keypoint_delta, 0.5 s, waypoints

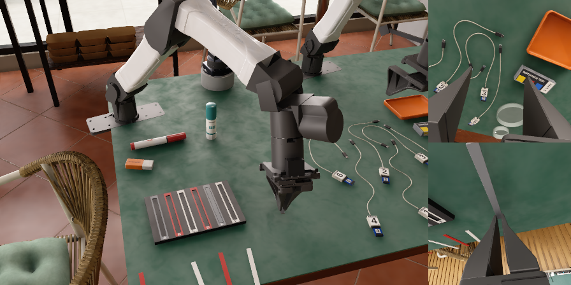R 134 578 543, 7 90 -44, 99 0 14, 7. L 450 491 841, -4 100 3, 91 3 41, 75. Camera 610, 0 62 79, 100 0 0

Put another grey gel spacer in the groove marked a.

R356489470531492488522489491 L500500500
